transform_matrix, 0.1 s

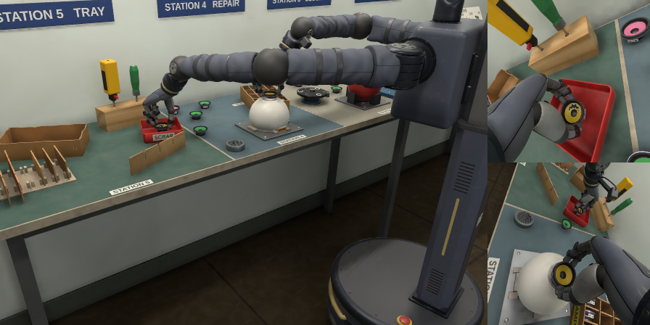R 481 237 129, -1 0 -100, 60 80 0, 43, tips 15 17 124, 24 75 126, 6 74 125, -10 43 56, -22 42 51. L 698 524 40, 0 0 -100, -96 -27 0, 43, tips 16 -17 124, 24 -74 126, 6 -75 125, -10 -43 56, -22 -41 51. Base. Camera -340 1268 522, 60 -66 -45, -74 -67 1
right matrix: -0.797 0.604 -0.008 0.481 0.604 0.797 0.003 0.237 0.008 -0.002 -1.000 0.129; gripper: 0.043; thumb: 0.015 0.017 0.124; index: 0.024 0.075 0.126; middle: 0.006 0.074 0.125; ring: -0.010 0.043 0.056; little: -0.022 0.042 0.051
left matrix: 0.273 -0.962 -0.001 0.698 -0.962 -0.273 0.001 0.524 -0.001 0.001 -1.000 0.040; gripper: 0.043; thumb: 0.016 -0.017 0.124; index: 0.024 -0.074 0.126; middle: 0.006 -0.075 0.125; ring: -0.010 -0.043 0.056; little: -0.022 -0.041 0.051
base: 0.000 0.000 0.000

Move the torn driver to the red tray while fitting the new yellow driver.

right matrix: -0.797 0.604 -0.001 0.482 0.604 0.797 -0.003 0.237 -0.001 -0.003 -1.000 0.124; gripper: 0.028; thumb: 0.016 0.031 0.122; index: 0.023 0.068 0.124; middle: 0.006 0.067 0.123; little: -0.021 0.042 0.051
left matrix: 0.273 -0.962 0.001 0.698 -0.962 -0.273 0.002 0.524 -0.001 -0.001 -1.000 0.034; gripper: 0.028; thumb: 0.017 -0.032 0.121; index: 0.023 -0.066 0.124; middle: 0.006 -0.067 0.123; little: -0.021 -0.041 0.052
